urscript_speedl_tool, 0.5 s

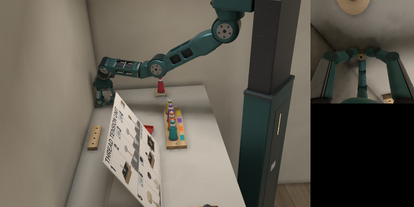R -311 807 1518, -4 100 -1, 53 2 -85, 21, tips 0 -20 152, 16 9 151, -17 10 151. Base. Camera 822, -3 48 88, 100 6 0

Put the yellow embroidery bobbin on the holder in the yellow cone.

speedl(in_tool([0.003, 0.001, -0.001, -0.02, 0.05, 0.00]), a=5)
rq_move(202)
set_thumb([0.000, -0.014, 0.003])
set_index([0.010, 0.008, 0.004])
set_middle([-0.012, 0.008, 0.004])
set_base([0.000, 0.000, 0.000])
